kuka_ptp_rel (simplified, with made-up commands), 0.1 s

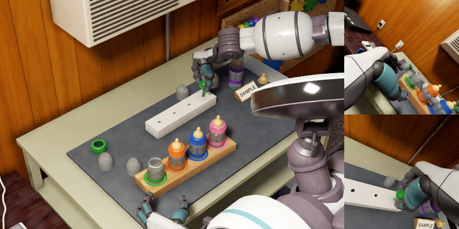R joints 134 60 -120 98 58 -51 68, 825 -410 113, 0 0 -100, 97 -25 0, 31, tips 22 28 154, 29 79 155, 6 79 156. L joints 47 47 -72 140 -48 -76 162, 523 35 93, 70 -68 -22, -70 -72 0, 69, tips 21 -13 154, 30 -102 154, 6 -103 155. Torso joints 390. Base. Camera -217 691 1269, 56 -51 -66, -67 -74 1

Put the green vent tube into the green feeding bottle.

R: PTP_REL {A1 0.50, A2 0.36, A3 0.88, A4 1.07, A5 0.86, A6 -0.99, A7 -1.21}
R: GRIP(16.3)
L: PTP_REL {A1 -0.23, A2 -0.04, A3 -0.15, A4 -0.46, A5 -0.21, A6 0.21, A7 0.36}
L: GRIP(69.5)
SET_torso({t1 3.6})
